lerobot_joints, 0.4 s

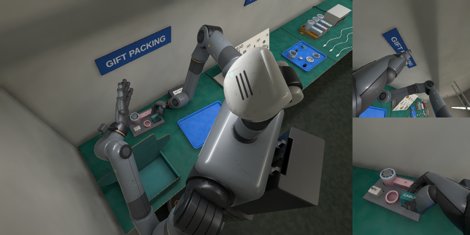R joints 74 61 -140 104 -27 -38 -161, 476 -203 846, 14 52 -84, 85 -50 -17, 21, tips 17 29 123, 25 67 124, 6 66 125, -13 42 57. L joints 9 25 -15 137 90 -53 71, 408 -45 1291, -46 -86 23, -84 50 19, 28, tips 58 -103 74, 33 -143 96, 6 -153 101, -22 -144 97. Torso joints 790. Base. Camera 121 270 1838, 21 -45 -87, -89 -45 2
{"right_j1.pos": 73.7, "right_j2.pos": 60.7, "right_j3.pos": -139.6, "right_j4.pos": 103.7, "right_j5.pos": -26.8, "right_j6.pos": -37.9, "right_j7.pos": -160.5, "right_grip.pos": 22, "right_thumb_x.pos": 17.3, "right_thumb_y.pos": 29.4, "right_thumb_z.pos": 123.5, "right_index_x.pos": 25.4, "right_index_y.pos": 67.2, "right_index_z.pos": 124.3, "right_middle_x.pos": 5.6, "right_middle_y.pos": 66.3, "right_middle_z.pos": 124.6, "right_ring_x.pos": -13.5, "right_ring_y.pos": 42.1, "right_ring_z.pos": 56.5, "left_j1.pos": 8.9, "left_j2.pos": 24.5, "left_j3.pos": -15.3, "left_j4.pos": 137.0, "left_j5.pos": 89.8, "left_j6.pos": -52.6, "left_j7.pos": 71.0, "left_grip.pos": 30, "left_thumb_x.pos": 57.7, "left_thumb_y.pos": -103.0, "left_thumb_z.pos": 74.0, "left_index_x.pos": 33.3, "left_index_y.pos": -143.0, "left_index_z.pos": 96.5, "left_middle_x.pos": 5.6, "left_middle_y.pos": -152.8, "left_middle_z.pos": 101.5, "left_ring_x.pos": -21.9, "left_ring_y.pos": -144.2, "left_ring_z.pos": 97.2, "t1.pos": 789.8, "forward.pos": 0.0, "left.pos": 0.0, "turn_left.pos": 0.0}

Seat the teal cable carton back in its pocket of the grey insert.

{"right_j1.pos": 71.5, "right_j2.pos": 59.7, "right_j3.pos": -138.6, "right_j4.pos": 101.8, "right_j5.pos": -28.9, "right_j6.pos": -39.4, "right_j7.pos": -159.2, "right_grip.pos": 6, "right_thumb_x.pos": 18.2, "right_thumb_y.pos": 42.6, "right_thumb_z.pos": 119.7, "right_index_x.pos": 24.4, "right_index_y.pos": 60.8, "right_index_z.pos": 122.7, "right_middle_x.pos": 5.6, "right_middle_y.pos": 58.7, "right_middle_z.pos": 122.0, "right_ring_x.pos": -13.4, "right_ring_y.pos": 42.1, "right_ring_z.pos": 56.4, "left_j1.pos": 8.9, "left_j2.pos": 24.5, "left_j3.pos": -15.3, "left_j4.pos": 137.0, "left_j5.pos": 89.8, "left_j6.pos": -52.6, "left_j7.pos": 71.0, "left_grip.pos": 30, "left_thumb_x.pos": 57.7, "left_thumb_y.pos": -103.0, "left_thumb_z.pos": 74.1, "left_index_x.pos": 33.5, "left_index_y.pos": -143.2, "left_index_z.pos": 96.3, "left_middle_x.pos": 5.6, "left_middle_y.pos": -152.4, "left_middle_z.pos": 101.9, "left_ring_x.pos": -21.8, "left_ring_y.pos": -144.2, "left_ring_z.pos": 97.2, "t1.pos": 789.8, "forward.pos": 0.0, "left.pos": 0.0, "turn_left.pos": 0.0}
